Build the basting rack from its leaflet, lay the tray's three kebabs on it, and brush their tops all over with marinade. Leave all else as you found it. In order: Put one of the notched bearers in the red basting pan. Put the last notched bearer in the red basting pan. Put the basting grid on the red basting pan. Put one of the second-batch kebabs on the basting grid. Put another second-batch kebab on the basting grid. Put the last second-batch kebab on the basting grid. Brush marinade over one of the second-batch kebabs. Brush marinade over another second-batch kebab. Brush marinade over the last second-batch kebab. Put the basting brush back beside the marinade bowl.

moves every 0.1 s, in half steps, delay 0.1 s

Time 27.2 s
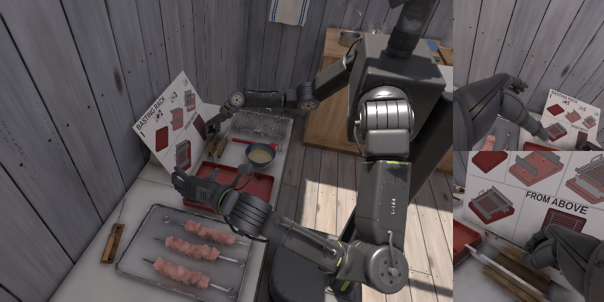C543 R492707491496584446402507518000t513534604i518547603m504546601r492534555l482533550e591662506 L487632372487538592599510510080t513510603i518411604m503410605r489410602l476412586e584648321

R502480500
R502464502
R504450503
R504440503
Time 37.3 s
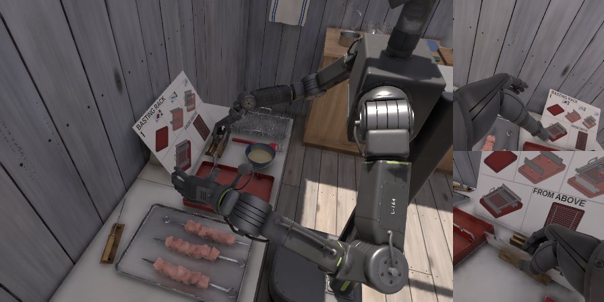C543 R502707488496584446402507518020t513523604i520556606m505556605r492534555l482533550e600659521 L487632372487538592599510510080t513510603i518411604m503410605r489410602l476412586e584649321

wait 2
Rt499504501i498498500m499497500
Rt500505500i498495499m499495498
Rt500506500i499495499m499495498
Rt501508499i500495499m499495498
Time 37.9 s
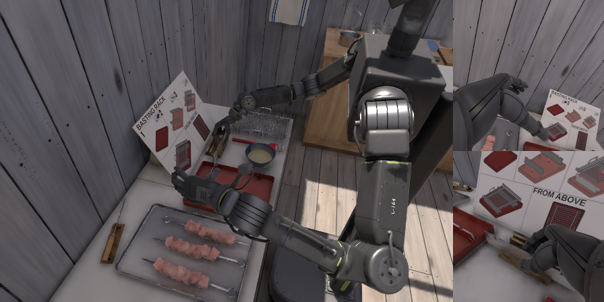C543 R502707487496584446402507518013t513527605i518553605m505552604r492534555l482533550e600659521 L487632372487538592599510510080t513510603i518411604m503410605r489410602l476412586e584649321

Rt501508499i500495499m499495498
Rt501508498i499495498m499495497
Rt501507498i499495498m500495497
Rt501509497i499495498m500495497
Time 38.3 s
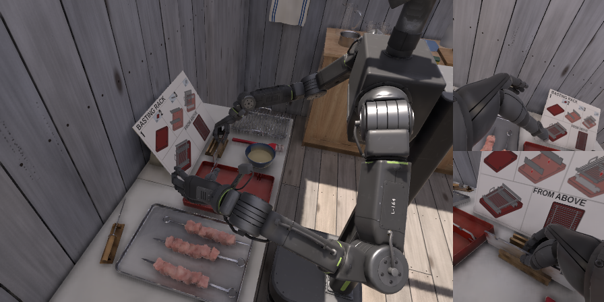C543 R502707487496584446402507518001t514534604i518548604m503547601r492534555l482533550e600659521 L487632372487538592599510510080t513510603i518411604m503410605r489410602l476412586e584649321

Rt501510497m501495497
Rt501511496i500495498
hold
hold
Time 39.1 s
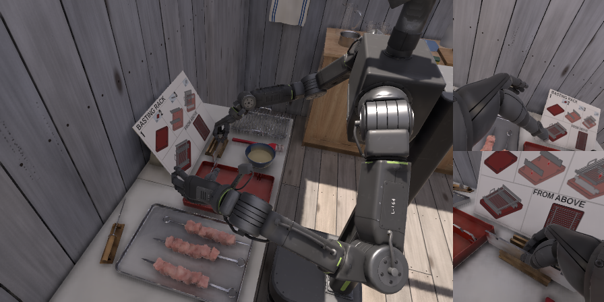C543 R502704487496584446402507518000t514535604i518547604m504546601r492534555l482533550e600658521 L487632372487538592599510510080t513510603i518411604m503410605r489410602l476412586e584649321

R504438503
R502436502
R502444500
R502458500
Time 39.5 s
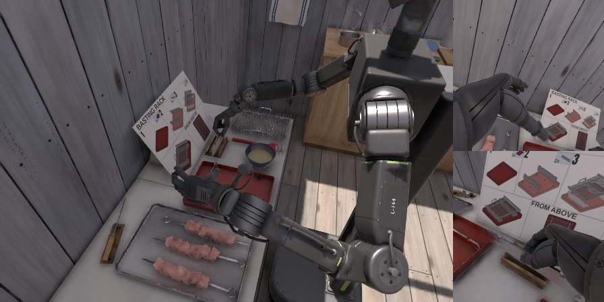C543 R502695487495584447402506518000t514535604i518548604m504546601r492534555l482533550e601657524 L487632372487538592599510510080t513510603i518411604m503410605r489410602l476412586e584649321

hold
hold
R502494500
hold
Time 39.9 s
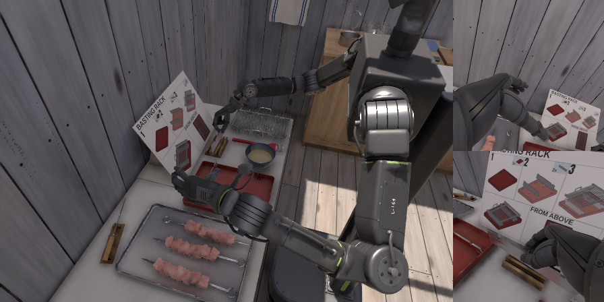C543 R502692487496584446402507518000t514535604i518548604m504546601r492534555l482533550e600656524 L487632372487538592599510510080t513510603i518411604m503410605r489410602l476412586e584649321

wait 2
R507494491
R514488476
R525480451500498502500
R534474430
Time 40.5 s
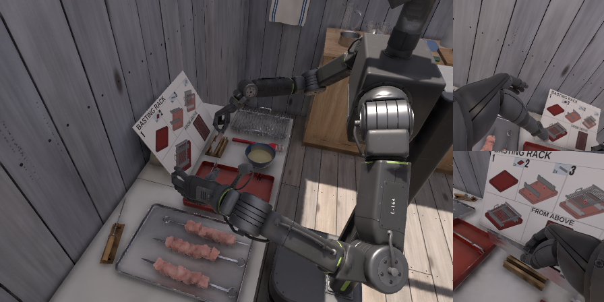C543 R503691485496584447402506518000t514535604i518548604m504546601r492534555l482533550e601657524 L487632372487538592599510510080t513510603i518411604m503410605r489410602l476412586e584649321

R543468413
R547466402498498502500e509518481
R549468396498496502500
R550470394
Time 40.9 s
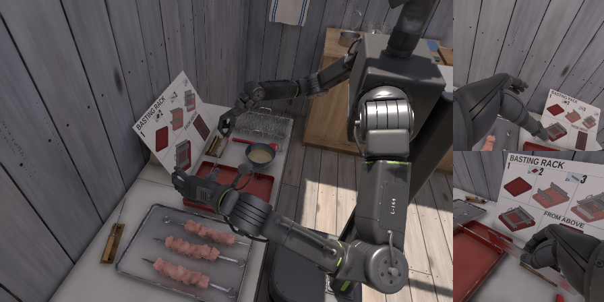C543 R509687471495584446402505517000t514535604i517548604m504546601r492534555l482533550e603660521 L488632372487537592599510510080t513510603i518411604m503410605r489410602l476412586e584649321

R550474394500496502500
R550478394
R552484392500496502500
R552488392
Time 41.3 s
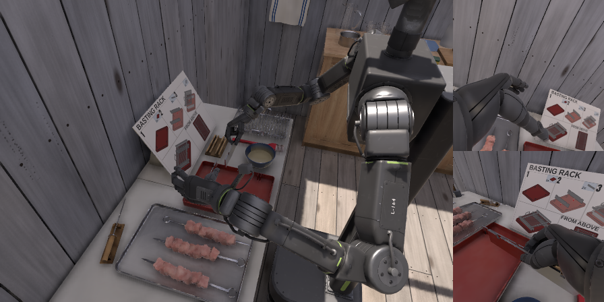C543 R517683454495584446401505516000t514535604i517548604m504546601r492534555l482533550e604664514 L487632372487538592599510510080t513510603i518411604m503410605r489410602l476412586e584649321

R552494392498496502500
R550498392
R550504394498496502500
R549512396
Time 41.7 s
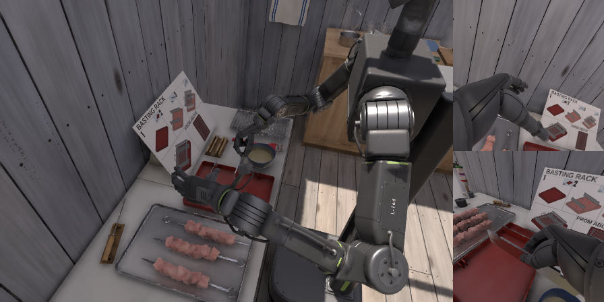C543 R524683437496584446401504514000t514535604i517548604m504546601r492534555l482533550e604669504 L487632372487538592599510510080t513510603i518411604m503410605r489410602l476412586e584648321

R546528404500496502500
R540544417
R531560442499498504500
R521568465e523510481
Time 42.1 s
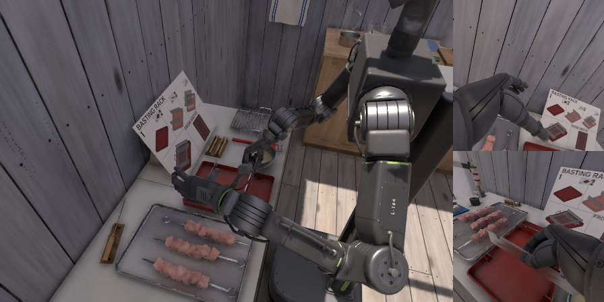C543 R531688421496584446401503512000t514535604i517548604m504546601r492534555l482533550e608673494 L487632372487537592599510510080t513510603i518411604m503410605r489410602l476412586e584648321

R512560484
R507546493
R504526499
hold
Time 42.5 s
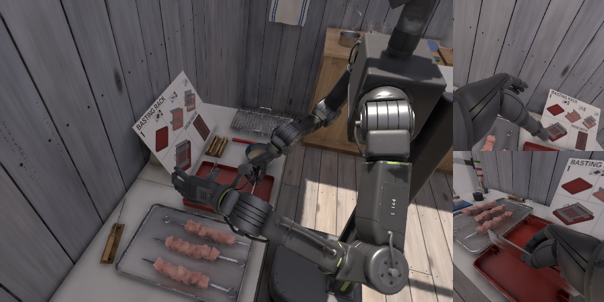C543 R533697418495584446401502512000t514535604i517548604m504546601r492534555l482533550e610674493 L487632372487538592599510510080t513510603i518411604m503410605r489410602l476412586e584648321

hold
hold
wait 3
R502502502
R502506502500498500500
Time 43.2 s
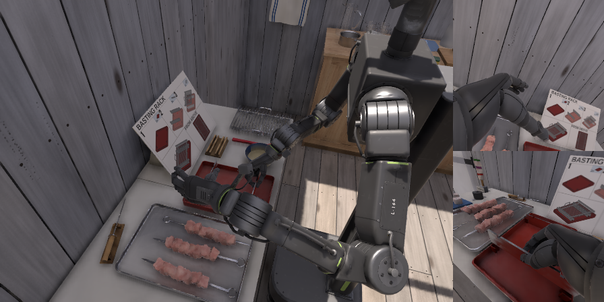C543 R533698418495584446401502512000t514535604i517548604m504546601r492534555l482533550e611674493 L487632372487538592599510510080t513510603i518411604m503410605r489410602l476412586e584648321

R502510502
R502512502
R502514502
R502514502
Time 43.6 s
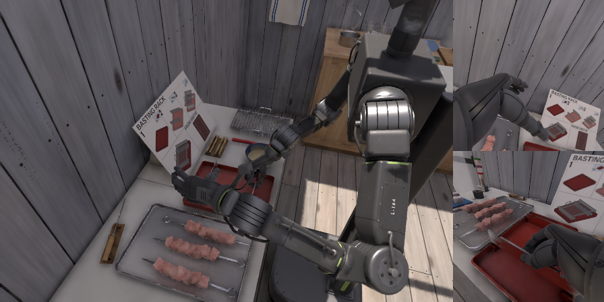C543 R533700418496584446401502511000t514535604i517548604m504546601r492534555l482533550e611674494 L487632372487538592599510510080t513510603i518411604m503410605r489410602l476412586e584648321

R502514502
R502514502
R504514503
R504514503
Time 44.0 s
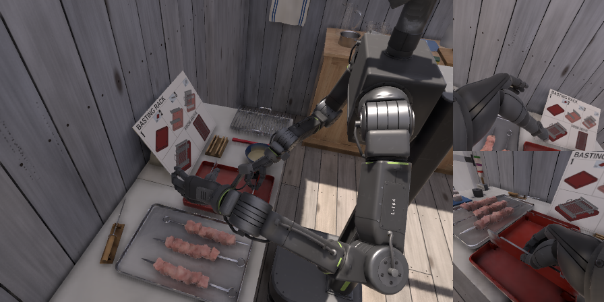C543 R532702418496584445401502511000t514535604i517548604m504546601r492534555l482533550e611674493 L487632372487538592599510510080t513510603i518411604m503410605r489410602l476412586e584648321

R504514503
R502514502
R502514500
R502512500
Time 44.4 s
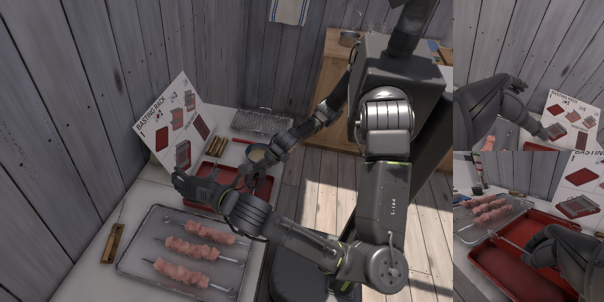C543 R533705418496584445401502511000t514535604i517548604m504546601r492534555l482533550e612674493 L487632372487538592599510510080t513510603i518411604m503410605r489410602l476412586e584648321

R502512500
R502512500
R502510502
R502506502
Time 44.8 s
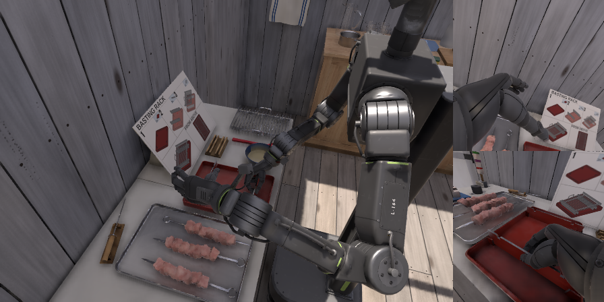C543 R533707418496584446401502511000t514535604i517548604m504546601r492534555l482533550e612674493 L487632372487538592599510510080t513510603i518411604m503410605r489410602l476412586e584648321

hold
hold
hold
hold
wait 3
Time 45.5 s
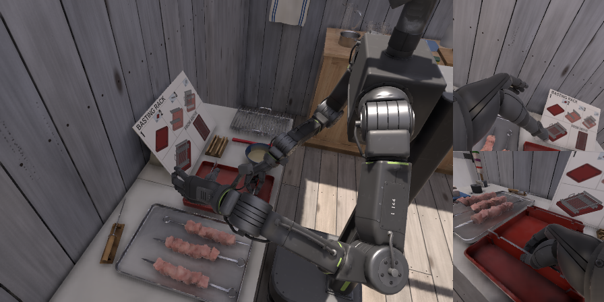C543 R532708418496584446401502511000t514535604i517548604m504546601r492534555l482533550e612674493 L487632372487537592599510510080t513510603i518411604m503410605r489410602l476412586e584648321

Li501500500r500507501l500501501
Lm501500500r500532497l501517506
Li502500500m502500500r501553476l505543499
Lr502545460l506552476
Lr501521460l504534460
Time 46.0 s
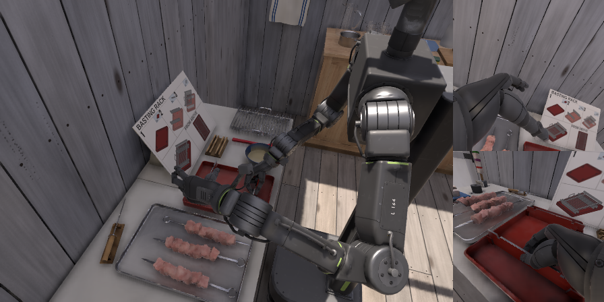C543 R532708418496584446401502511000t514535604i517548604m504546601r492534555l482533550e612674493 L487632372487537592599510510080t513510603i520411604m505410605r491463579l481457583e584648321

hold
Lr500500494l500499485
Lr500500498l500499496
R502500500498498500500t500505498i500497499m500498499 Lt500495501i500508501m500506500r500500498l500500498
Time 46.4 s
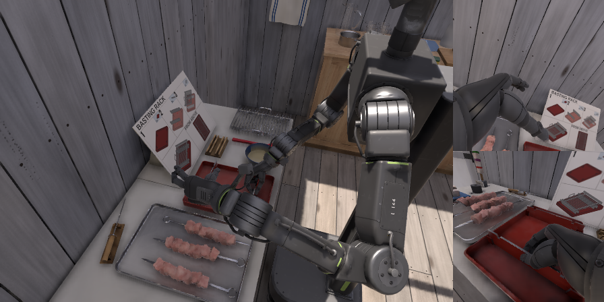C543 R532708418496584446401502511000t514535604i517548604m504546601r492534555l482533550e612674493 L487632372487538592599510510080t513511603i520411604m505410605r491467558l482467551e584648321

Rt501500500i500499500m500499500 Lt500489501i500514501m500511500
Rt500499500i500501500m500501500 Lt500489501i500513500m500512500
R504500501500500500500t500499500i500502500m500502500 Lt500488500i500511500m500512500
Rt500498500i500503500m500503500 Lt500488500i500512500m500512500
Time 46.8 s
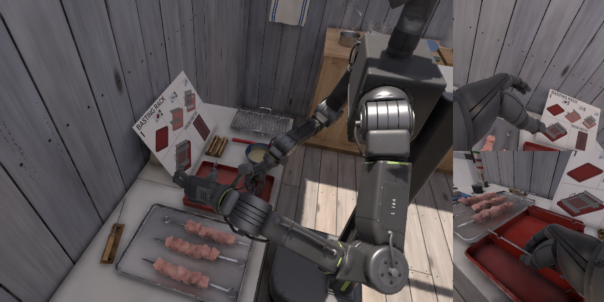C543 R532708418496583445401502510003t514533604i518549604m504547601r492534555l482533550e612674493 L487632372487538592599510510060t513498605i520427605m505424605r491467556l482468550e584648321

Rt500498500i500503500m500503500 Lt500488500i500512500m500512500
Rt499490500i500507501m500508502 Lt500488500i500511500m500512500
Ri501506501m501508503 Lt500489500i500505500m500510500
Rt499492500i502504501m501506503 Lt500495500i500504500m500505500
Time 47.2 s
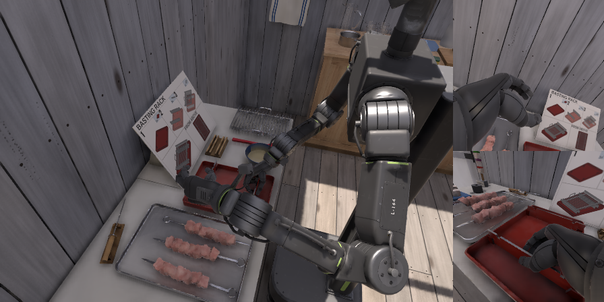C543 R533708418496584445401503510017t513525604i518555605m505554603r492534555l482533550e612674493 L487632372487538592599510510031t513483605i520440605m505439605r491467556l482468550e584648321

Rm501503502r500500501 Lt500497500m500503500
Ri501501500 Lt500497499i500503499m500503499
Rm500501501 Lt501486496i499508498m500508497r500500498l501499498
R502494502 L505500509498502502500t500497500i500502500m500502500r500500499l501500500
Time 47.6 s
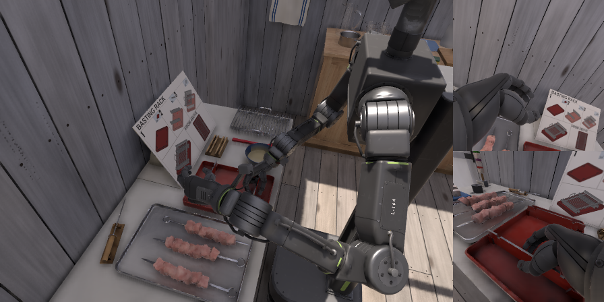C543 R533708418496584445401503510023t513521604i520557605m505557605r492534555l482533550e612674493 L487632372487538592599510510019t513476603i520445604m505445604r491467555l482467550e584648321

R502484502 L509506520497506504500t501491498i500504499m500504499r500499498l500500499
R503468507500498502500 L518514541493514509500t499506502i501495501m500496502r500500501l500500501
R504450517502496502500 L529526567488522514500m500496501
R508442540503490505500 L538534588485530518500i500496501
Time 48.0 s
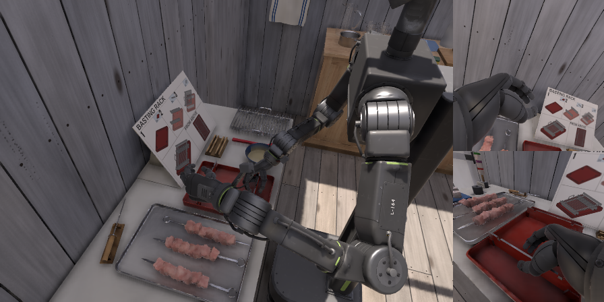C543 R533704419496584445400502509024t513521604i520557605m505558605r492534556l482533551e612674494 L490634377491540591599514503020t513476604i520444605m505444605r491467555l482467550e584650322

R514444571505480507500 L542540603483536522500
R520454600509472509500e495456620 L545542610480538523500
R523462621511464510500 L546544614480540523500
R527470633512460512500 L548544614480540523500
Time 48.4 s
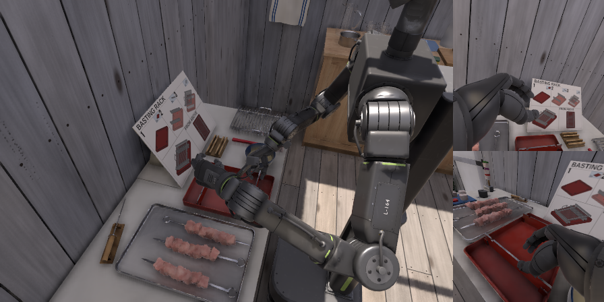C543 R535696433499586449400497497024t513521604i520557605m505558605r492534556l482533551e611668510 L496641393504549587595525482024t512479605i520442605m505442605r491467556l482467550e582653325

R529472638512460512500 L548544614480540523500
R528474640512460512500 L548544614480540525500
R528472640512460512500 L550544614480540525500
R526472641512458512500 L550544614480540525500
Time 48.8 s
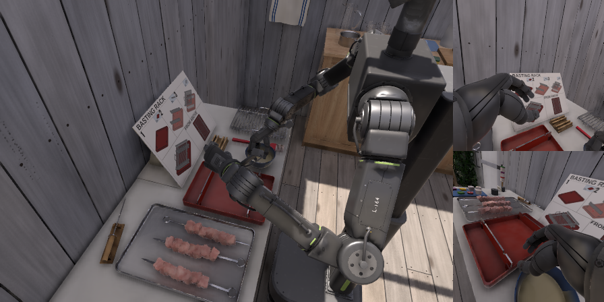C543 R540692454504590456404492474024t513521604i520557605m505558605r492534556l482533551e614654533 L504649412515559579585534459024t512479605i520442605m505442605r491467556l482467550e577655329

R526474641512458512500 L550544614480540525500
R526476643512460512500 L548544614478540525500
R526482643510460512500 L548544614478540523500
R526488643510460512500 L548544614480540523500
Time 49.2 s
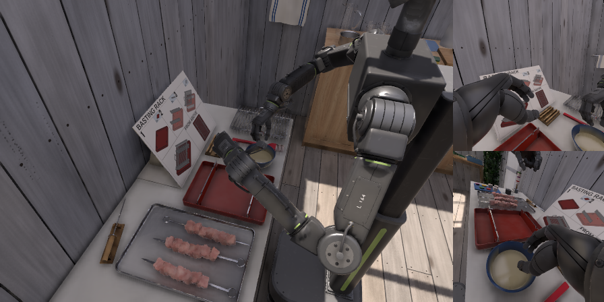C543 R544689477508593464413489452024t513521604i520557605m505558605r492534556l482533551e619635547 L512657430522570568568538438024t512479605i520442605m505442605r491467556l482467550e569658337

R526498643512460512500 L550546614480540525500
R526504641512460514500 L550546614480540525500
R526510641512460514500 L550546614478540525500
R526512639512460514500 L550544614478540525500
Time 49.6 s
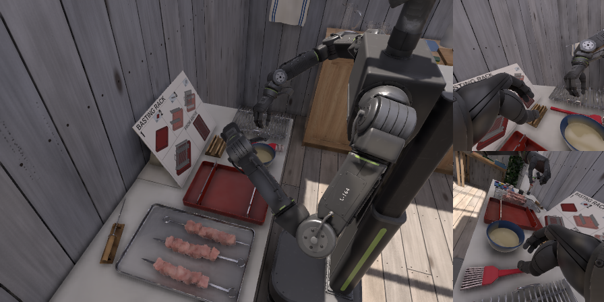C543 R548690500508596472427487433024t513521604i520557605m505558605r492534556l482533551e626626552 L519665448526580554547538421024t512479605i520442605m505442605r491467556l482467550e561662349

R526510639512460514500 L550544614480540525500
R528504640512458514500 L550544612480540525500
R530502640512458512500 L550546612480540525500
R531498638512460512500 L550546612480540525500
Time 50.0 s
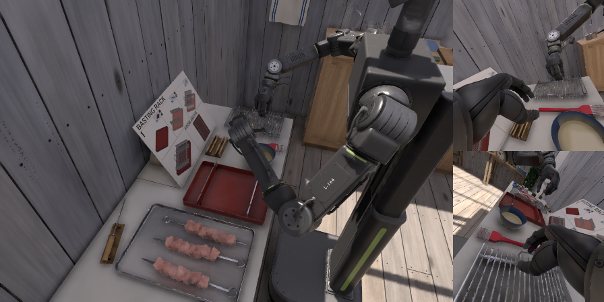C543 R552691523506598480445487418024t513521604i520557605m505558605r492534556l482533551e629624552 L527673466525589539523534409024t512479605i520442605m505442605r491467556l482467550e554663364

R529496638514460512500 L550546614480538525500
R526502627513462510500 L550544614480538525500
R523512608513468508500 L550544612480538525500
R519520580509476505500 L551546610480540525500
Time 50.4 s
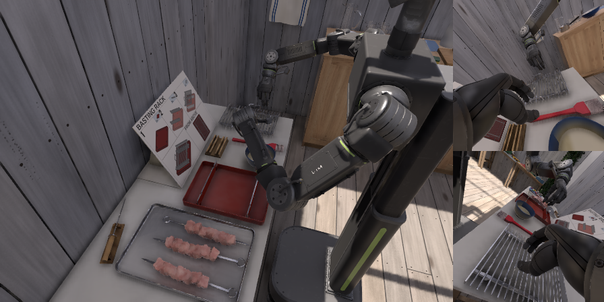C543 R556692544503599487463489408024t513521604i520557605m505558605r492534556l482533551e627624552 L535681484519595524499525403024t512479605i520442605m505442605r491467556l482467550e549661383

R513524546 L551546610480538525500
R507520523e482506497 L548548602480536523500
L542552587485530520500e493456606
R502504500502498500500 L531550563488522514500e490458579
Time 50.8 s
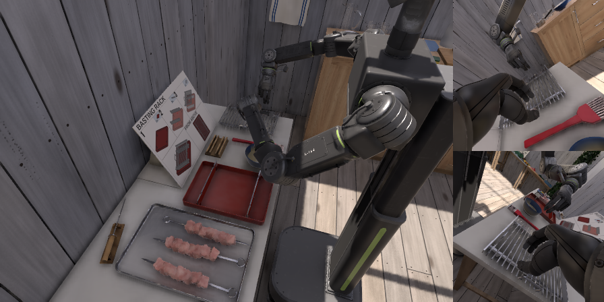C543 R558695550502599489469491405024t513521604i520557605m505558605r492534556l482533551e624626552 L542689500511599510476513404024t512479605i520442605m505442605r491467556l482467550e547656402

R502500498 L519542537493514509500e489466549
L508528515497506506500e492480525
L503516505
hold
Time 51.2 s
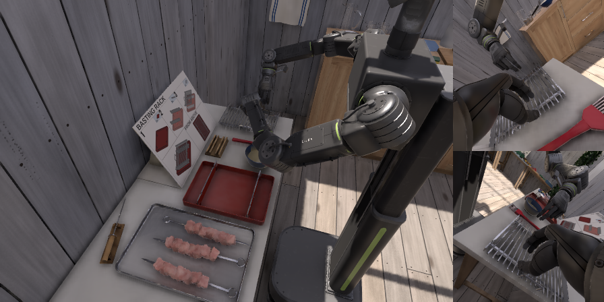C543 R558695550502599490470491405024t513521604i520557605m505558605r492534556l482533551e624625552 L544695505507599507470509405024t512479605i520442605m505442605r491467556l482467550e546652408

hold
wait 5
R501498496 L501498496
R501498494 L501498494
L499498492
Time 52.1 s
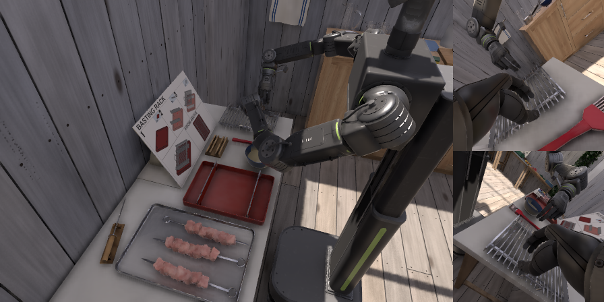C543 R558695550502599490470491405024t513521604i520557605m505558605r492534556l482533551e624626552 L544695505507600507470509405024t512479605i520442605m505442605r491467556l482467550e546652408

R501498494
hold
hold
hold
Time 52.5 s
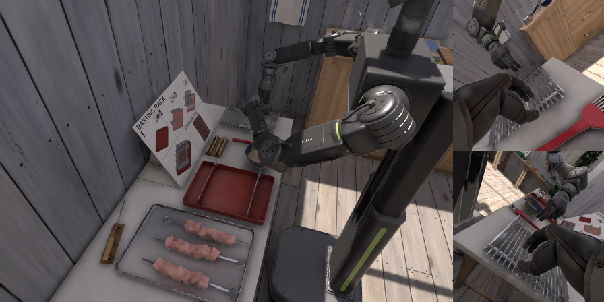C543 R557695550502599490470491405024t513521604i520557605m505558605r492534556l482533551e624626552 L544695505507600507470509405024t512479605i520442605m505442605r491467556l482467550e546652407

L502498498 B502499500
B511494500
B523489500
B530485500
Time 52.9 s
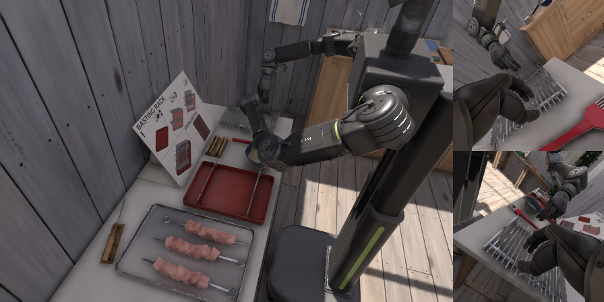C543 R555694553502600490470491405024t513521604i520557605m505558605r492534556l482533551e619626555 L541694508507600507470509405024t512479605i520442605m505442605r491467556l482467550e542652411

B528486500
B519491500
hold
hold
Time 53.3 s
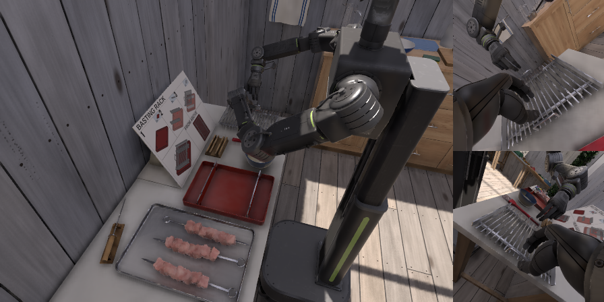C543 R545696562503599490470491405024t513521604i520557605m505558605r492534556l482533551e614625562 L532696517508600506471508405024t512479605i520442605m505442605r491467556l482467550e535652417

hold
hold
hold
hold
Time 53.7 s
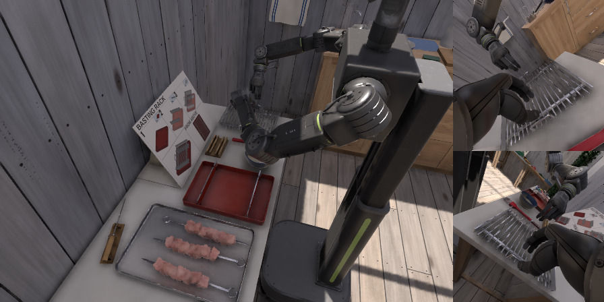C543 R547695560502599490470491405024t513521604i520557605m505558605r492534556l482533551e613626562 L534695515507600507470509405024t512479605i520442605m505442605r491467556l482467550e535652418

hold
hold
hold
hold
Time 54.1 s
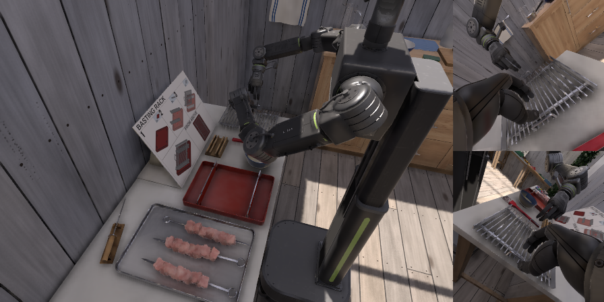C543 R547695560502599490470491405024t513521604i520557605m505558605r492534556l482533551e613625562 L533695515507600507470509405024t512479605i520442605m505442605r491467556l482467550e535652417

hold
hold
R499504496 L499504496
R497508492 L497508492e492494499
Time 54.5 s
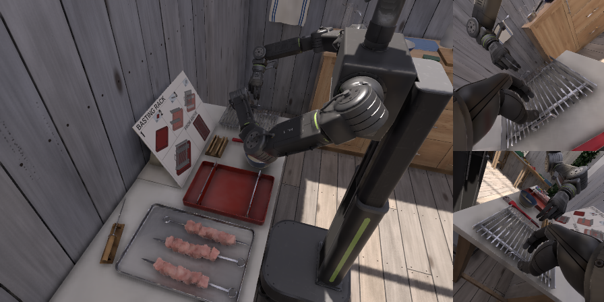C543 R547696560502599490470491405024t513521604i520557605m505558605r492534556l482533551e613626562 L533695515507600507470509405024t512479605i520442605m505442605r491467556l482467550e535652417

R494518485500502500500 L492520485500502500500e487488494
R490528482 L484528482e481484493
R490536482 L484538482e484486496
R490540484500502500500 L486540486e492492501
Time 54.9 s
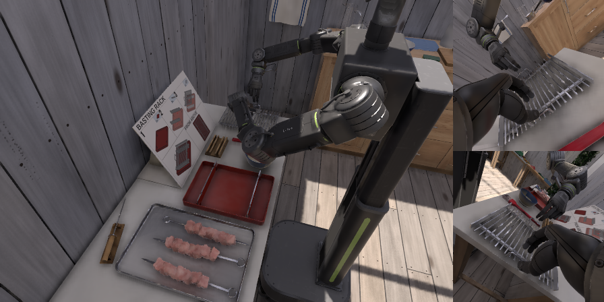C543 R545700558502599490469491405024t513521604i520557605m505558605r492534556l482533551e611628561 L531699513507600507470509405024t512479605i520442605m505442605r491467556l482467550e533650416

R495540489 L492542489e495496505
R499538494 L497540493e497494510
R501530496 L499532496500500500500e496492512
R501522496 L500522498e496492512
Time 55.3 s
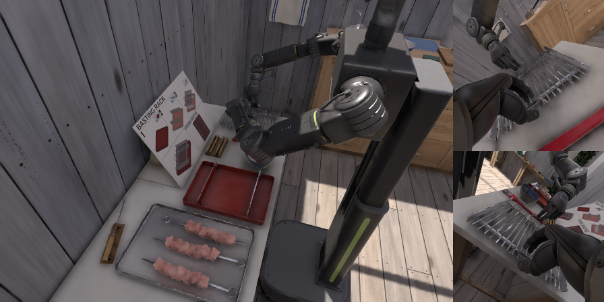C543 R545706557502599489468491406024t513521604i520557605m505558605r492534556l482533551e609632559 L530706512507600507469509405024t512479605i520442605m505442605r491467556l482467550e532649416

hold
hold
L503500496
hold
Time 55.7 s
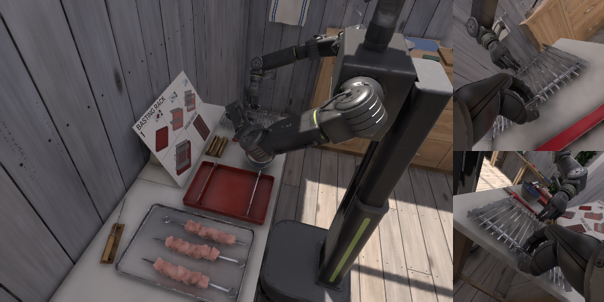C543 R544708557502599490468491406024t513521604i520557605m505558605r492534556l482533551e608633559 L530708512507600506470508405024t512479605i520442605m505442605r491467556l482467550e532649417

R502498498
hold
Rt500502500i500499500m500498500 Lt500496500i500502500m500503500
Rt500504500i500496500m500495500 Lt500494500i500505500m500505500
Lt500494500m500505500
Rt500504500i500496500m500495500 Lt500495500i500505500m500505500
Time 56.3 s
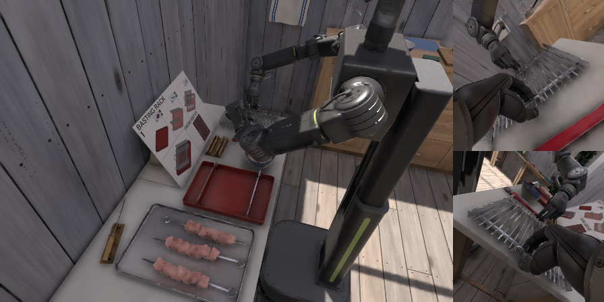C543 R545708557502599490468491406017t513524604i520554605m505554605r492534556l482533551e608633559 L530708512508600506470508405015t512474605i520446605m505446605r491467556l482467550e532649417

Ri500496500m500495500 Lt500495500i500505500m500505500
Rt499503500i500496500m500495500 Lt500495500i500505500m500505500
Rt499503500i500496500m500495500 Lt500495500i500505500m500505500
Rt500504500i500496500m500495500 Lt500494500i500505500m500505500
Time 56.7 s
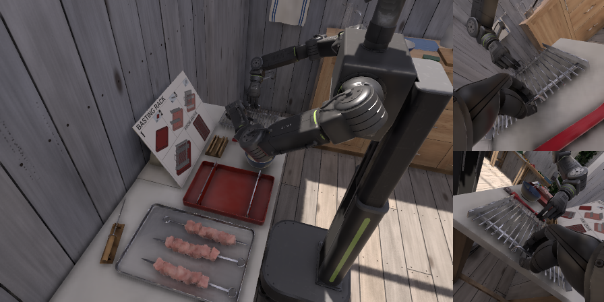C543 R545708557502599490468491406008t512528604i520550605m505548605r492534556l482533551e608633559 L530708512508600506470508405003t512468605i520452605m505453605r491467556l482467550e532649417

Rt500504500i500496500m500495500 Li500505500m500505500
Rt500504500i500496500m500496500 Lt500497499i500502499m500502499
Rt500504500i500495500m500497500 Lt501489496i499506498m500505497r500499498l500500499
Rt500504500i500496500 Lt502481492i498509496m499509495r500500497l500500498
